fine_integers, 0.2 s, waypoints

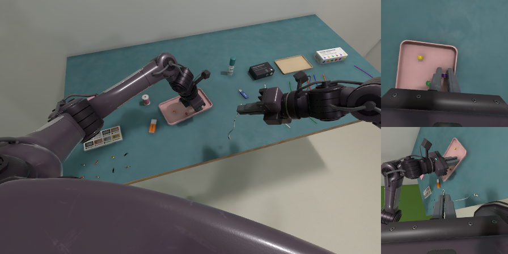R 485 -21 1018, 13 76 -63, 16 -64 -75, 3. L 602 141 819, 27 -24 -93, -66 -75 0, 11. Camera 121 21 1475, 49 16 -86, 31 -95 0
48468,-2134,101785,-22617,-1102,-2336,291,60172,14087,81923,27743,-10495,5162,1143

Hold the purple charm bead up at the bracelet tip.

48469,-2131,101788,-22615,-1103,-2339,0,60166,14105,82225,27739,-10498,5185,922
